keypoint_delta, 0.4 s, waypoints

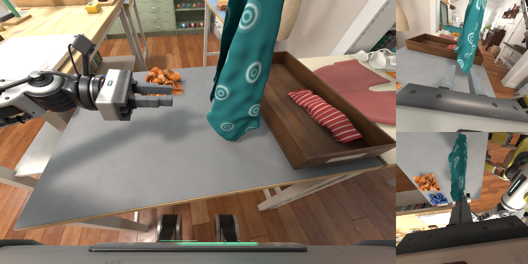R 83 -38 268, -41 91 -7, 23 3 -97, 2. L -70 202 256, 97 17 16, 17 0 -99, 30. Base. Head 0 53. Camera 352, 0 80 61, 100 0 0

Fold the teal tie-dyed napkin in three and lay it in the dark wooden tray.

R501500503494497503503500497 L502499499 B500500500
